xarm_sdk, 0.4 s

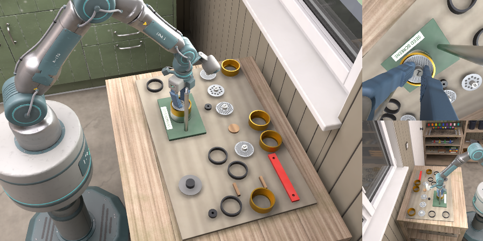R 543 173 96, 0 -1 -100, 69 73 -1, 19. Base. Camera 492 -837 1182, 3 64 -77, 100 -4 0
arm.set_servo_cartesian([543.1, 172.6, 95.9, -179.3, 0.3, 136.7])
arm.set_gripper_position(177)
base.move(0.0, 0.0, 0.0)

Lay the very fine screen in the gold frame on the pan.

arm.set_servo_cartesian([543.1, 172.0, 86.1, -180.6, 0.1, 136.7])
arm.set_gripper_position(86)
